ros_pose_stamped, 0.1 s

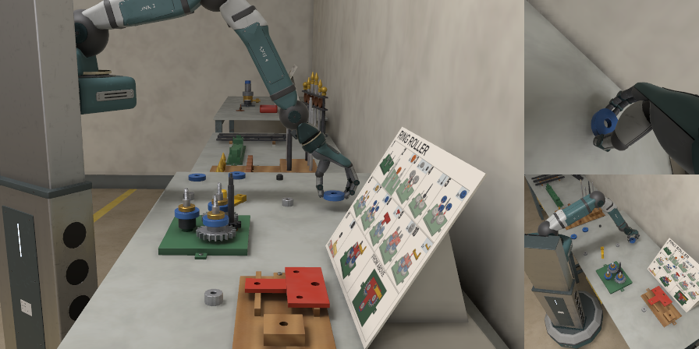R 442 -505 47, 0 0 -100, 58 -81 0, 49, tips 16 11 124, 24 75 125, 6 76 125. Base. Camera -822 -1212 437, 78 58 -23, 60 -80 1
pose: {position: {x: 0.4422, y: -0.5047, z: 0.0465}, orientation: {x: -0.952, y: -0.307, z: 0.000, w: 0.001}}
gripper: {position: 0.0488}
thumb: {thumb_x: 0.0156, thumb_y: 0.0114, thumb_z: 0.1244}
index: {index_x: 0.0240, index_y: 0.0749, index_z: 0.1251}
middle: {middle_x: 0.0065, middle_y: 0.0757, middle_z: 0.1250}
base: {forward: 0.0000, left: 0.0000, turn_left: 0.000}

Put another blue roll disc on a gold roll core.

pose: {position: {x: 0.4012, y: -0.4974, z: 0.0774}, orientation: {x: -0.959, y: -0.282, z: 0.000, w: 0.001}}
gripper: {position: 0.0340}
thumb: {thumb_x: 0.0163, thumb_y: 0.0287, thumb_z: 0.1223}
index: {index_x: 0.0229, index_y: 0.0661, index_z: 0.1235}
middle: {middle_x: 0.0063, middle_y: 0.0670, middle_z: 0.1229}
